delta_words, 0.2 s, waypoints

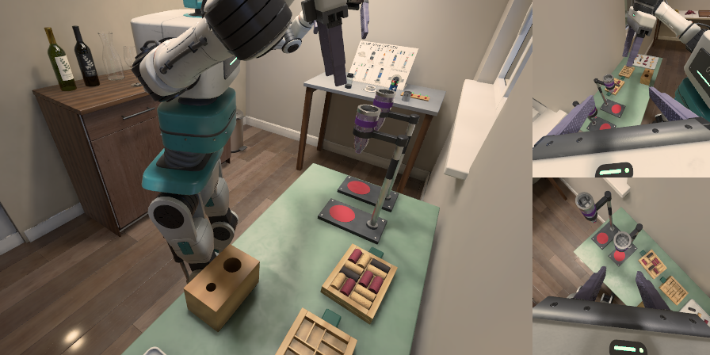R 164 166 662, 32 95 2, 8 0 -100, 70. L 217 106 906, -6 56 -83, -100 -4 4, 128. Base. Camera 1390, 3 57 82, 100 -5 0

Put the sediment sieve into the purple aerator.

done
